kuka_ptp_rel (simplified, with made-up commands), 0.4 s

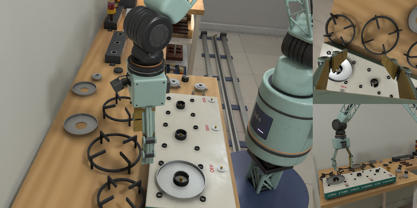R joints -17 33 103 1 44 23, 745 225 112, -1 1 -100, -12 -99 -1, 125. Torso joints 28. Base. Camera 972 871 743, -30 -75 -59, -94 32 7

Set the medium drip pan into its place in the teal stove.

PTP_REL {A1 8.15, A2 2.43, A3 -5.13, A4 0.01, A5 2.68, A6 -8.15}
